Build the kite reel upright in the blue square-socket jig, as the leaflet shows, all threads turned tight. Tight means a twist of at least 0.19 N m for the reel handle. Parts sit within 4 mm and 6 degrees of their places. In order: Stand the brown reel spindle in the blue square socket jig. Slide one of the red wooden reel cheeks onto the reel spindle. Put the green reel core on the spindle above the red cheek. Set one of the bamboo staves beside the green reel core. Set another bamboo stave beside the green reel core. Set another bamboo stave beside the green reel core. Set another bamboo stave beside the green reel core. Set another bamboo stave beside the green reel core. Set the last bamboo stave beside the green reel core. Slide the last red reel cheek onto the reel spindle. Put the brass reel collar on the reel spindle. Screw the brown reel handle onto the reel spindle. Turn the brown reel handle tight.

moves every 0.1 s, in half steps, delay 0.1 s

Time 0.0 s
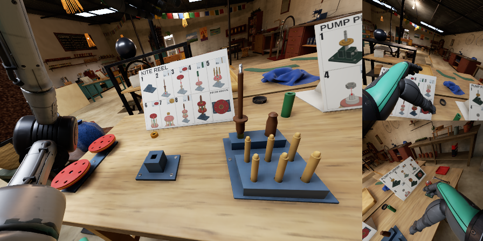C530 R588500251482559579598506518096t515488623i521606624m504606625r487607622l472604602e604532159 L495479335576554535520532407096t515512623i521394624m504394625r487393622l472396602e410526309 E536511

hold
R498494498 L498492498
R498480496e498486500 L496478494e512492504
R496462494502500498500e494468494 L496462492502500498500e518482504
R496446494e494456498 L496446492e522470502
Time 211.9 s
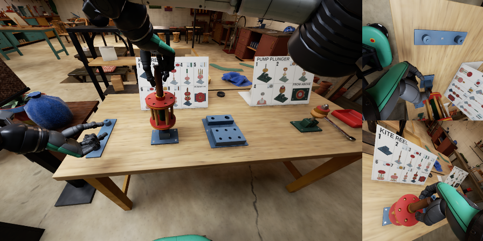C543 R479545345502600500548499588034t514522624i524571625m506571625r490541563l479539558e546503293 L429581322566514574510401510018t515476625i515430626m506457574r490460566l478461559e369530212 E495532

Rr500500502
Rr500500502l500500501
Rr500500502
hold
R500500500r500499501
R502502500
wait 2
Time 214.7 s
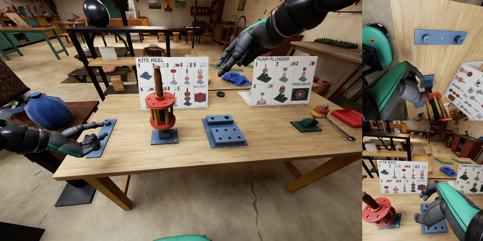C543 R528533339449585513525500597045t515517624i524577625m506576626r490540566l479539559e615521264 L428581322566514574510401510018t515476625i515430626m506457574r490460566l478461559e369530213 E495532

hold
hold
R500500500
hold
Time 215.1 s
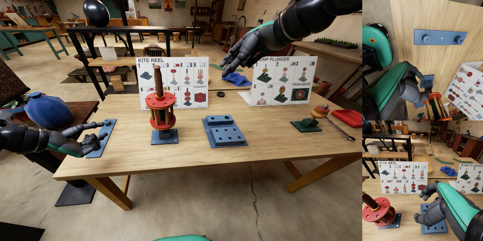C543 R529533339449585513525500597045t515517624i524577625m506576626r490540566l479539559e615522263 L428581322566514574510401510018t515476625i515430626m506457574r490460566l478461559e369530212 E495532

hold
hold
hold
hold
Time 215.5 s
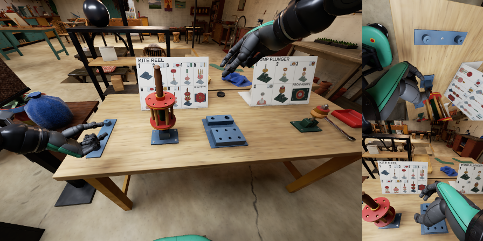C543 R530533339449585513525500597045t515517624i524577625m506576626r490540566l479539559e615522263 L428581322566514574510401510018t515476625i515430626m506457574r490460566l478461559e369530212 E495532

hold
hold
hold
hold
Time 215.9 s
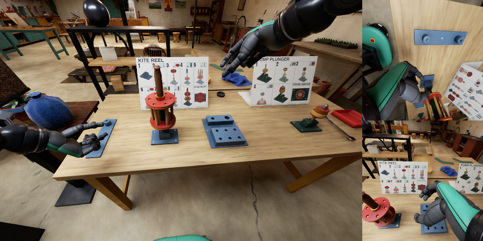C543 R530533339449585513525500597045t515517624i524577625m506576626r490540566l479539559e615522263 L428581322566514574510401510018t515476625i515430626m506457574r490460566l478461559e369530212 E495532

done
